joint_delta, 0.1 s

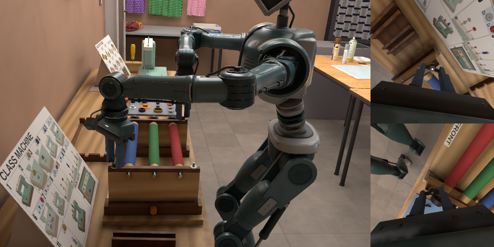R joints 91 0 -94 95 -89 86 -49, 349 94 182, -1 1 -100, 59 81 0, 33. L joints 94 67 -99 74 -87 85 58, 491 487 181, 1 -1 -100, 77 -64 1, 33. Torso joints 388. Base. Camera 239 1362 651, 7 -93 -37, -99 -10 5

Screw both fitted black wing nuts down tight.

R502503497505499496812490 L495503506502496497189490 B500500500
